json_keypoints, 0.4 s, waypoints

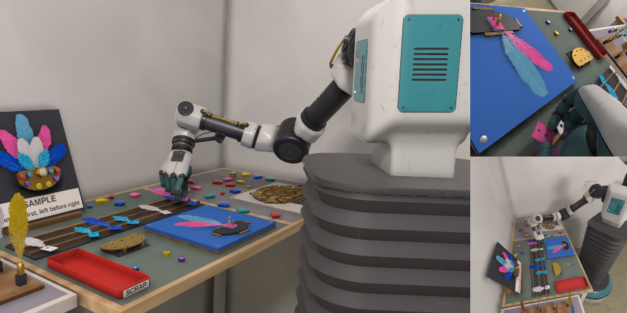R 453 -385 36, 0 -1 -100, 15 99 -1, 9, tips 17 30 107, 18 62 108, 6 45 63, -10 42 56, -22 42 51. Base. Camera 280 866 391, 2 -98 -18, -100 -3 4
{"arm": {"points": [452.9, -384.3, 156.0, 450.3, -399.4, 36.1, 454.8, -371.1, 35.9], "thumb": [17.5, 29.8, 107.0], "index": [17.7, 62.3, 108.2], "middle": [6.4, 44.7, 62.8], "ring": [-10.2, 41.6, 56.3], "little": [-21.9, 41.9, 51.1]}, "base": [0.0, 0.0, 0.000]}

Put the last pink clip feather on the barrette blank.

{"arm": {"points": [390.7, -313.0, 172.0, 386.1, -322.6, 52.1, 393.2, -303.9, 51.9], "thumb": [17.8, 34.4, 104.0], "index": [18.8, 55.1, 104.9], "middle": [6.4, 44.9, 62.6], "ring": [-10.2, 43.6, 55.3], "little": [-21.4, 41.4, 51.2]}}
